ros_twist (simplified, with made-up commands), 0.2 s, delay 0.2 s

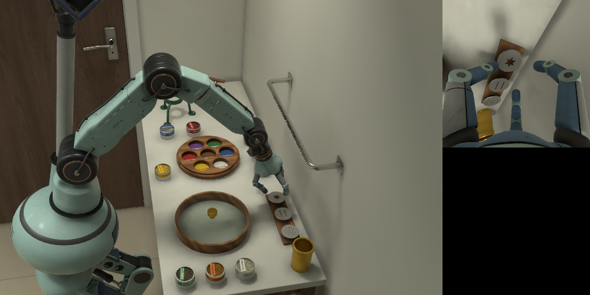R 590 -21 78, 36 -2 -93, 93 -9 36, 68, tips 0 -42 146, 36 21 147, -36 21 147. Base. Camera 152 -1235 1247, 15 77 -62, 98 -18 2

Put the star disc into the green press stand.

twist: {linear: {x: 0.016, y: 0.003, z: -0.071}, angular: {x: 0.00, y: 0.00, z: 0.00}}
gripper: {position: 0.047}
thumb: {thumb_x: 0.000, thumb_y: 0.050, thumb_z: -0.010}
index: {index_x: -0.067, index_y: -0.035, index_z: -0.015}
middle: {middle_x: 0.067, middle_y: -0.036, middle_z: -0.015}
cmd_vel: {linear: {x: 0.000, y: 0.000}, angular: {z: 0.00}}
